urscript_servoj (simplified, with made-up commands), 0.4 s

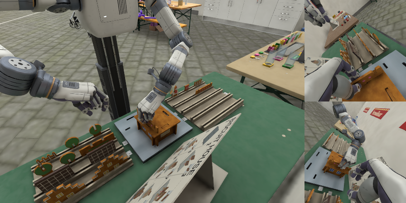R joints -67 111 39 101 155 -39 -90, 478 -284 274, 6 21 -98, 26 94 22, 31, tips 15 24 124, 23 70 126, 6 70 125, -10 40 67, -22 39 60. L joints 43 10 -63 76 68 -59 -41, 490 -99 123, -2 -5 -100, -3 100 -5, 2, tips 15 -37 124, 24 -53 126, 7 -54 125, -10 -43 56, -22 -42 51. Torso joints 840. Base. Camera 914 -356 618, -64 44 -63, 59 81 -4
right: servoj([-1.1660, 1.9350, 0.6811, 1.7639, 2.7015, -0.6874, -1.5758])
right: rq_move(173)
right: set_thumb([0.015, 0.024, 0.124])
right: set_index([0.023, 0.070, 0.126])
right: set_middle([0.006, 0.070, 0.125])
right: set_ring([-0.010, 0.040, 0.067])
right: set_little([-0.022, 0.039, 0.060])
left: servoj([0.7538, 0.1770, -1.1038, 1.3257, 1.1851, -1.0334, -0.7131])
left: rq_move(250)
left: set_thumb([0.015, -0.037, 0.124])
left: set_index([0.024, -0.053, 0.126])
left: set_middle([0.007, -0.054, 0.125])
left: set_ring([-0.010, -0.043, 0.056])
left: set_little([-0.022, -0.042, 0.051])
set_torso([0.840])
set_base([0.000, 0.000, 0.0000])

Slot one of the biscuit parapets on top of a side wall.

right: servoj([-1.1670, 1.9363, 0.6816, 1.7626, 2.7025, -0.6876, -1.5763])
right: rq_move(172)
right: set_thumb([0.015, 0.023, 0.125])
left: servoj([0.7464, 0.1711, -1.1066, 1.3073, 1.1852, -1.0219, -0.7296])
left: rq_move(254)
left: set_thumb([0.018, -0.053, 0.118])
left: set_index([0.022, -0.045, 0.122])
left: set_middle([0.006, -0.047, 0.121])
left: set_ring([-0.011, -0.044, 0.055])
set_base([0.000, 0.000, -0.0002])
